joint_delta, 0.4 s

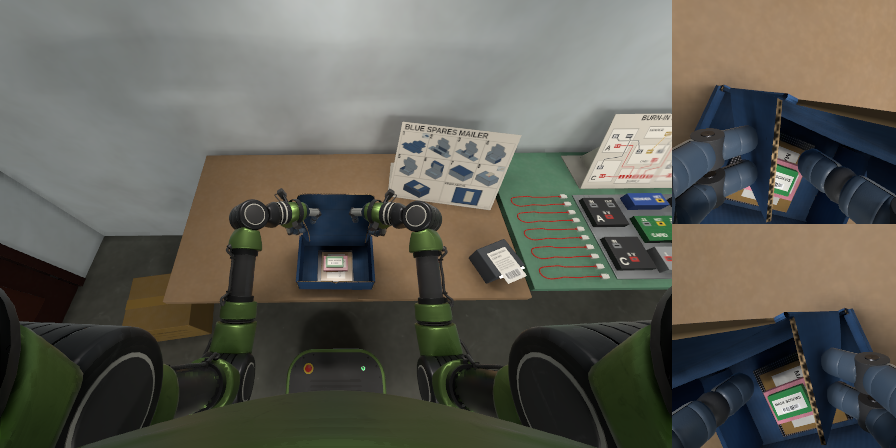R joints -3 -4 112 50 -72 112, 521 -87 1036, 29 25 -92, -34 -88 -34, 42, tips 0 -27 144, 12 30 146, -12 33 147. L joints -2 -3 111 51 -73 111, 523 87 1034, 28 -25 -93, 33 -88 34, 23, tips 0 17 143, 12 -24 146, -12 -23 145. Torso joints 781. Base. Head 0 60. Camera 99 0 1770, 50 0 -87, 0 -100 0

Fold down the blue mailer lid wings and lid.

R549504572517415521519t500489501i500508500m500506500 L553501574525416516536t500521503i500487501m500484501 B500500500
